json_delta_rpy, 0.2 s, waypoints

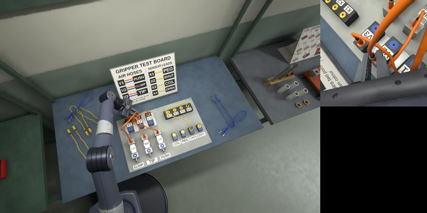R 576 -255 132, -32 -55 -78, -87 50 0, 13. Base. Camera 210 -249 1086, 35 -16 -92, -34 -94 3

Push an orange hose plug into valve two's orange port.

{"arm": {"position": {"x": 0.1, "y": 1.1, "z": -5.2}, "rotation": {"roll": 0.0, "pitch": 0.0, "yaw": 0.1}, "grip": 0.00}, "base": {"forward": 0.1, "left": 1.0, "turn_left": 0.0}}
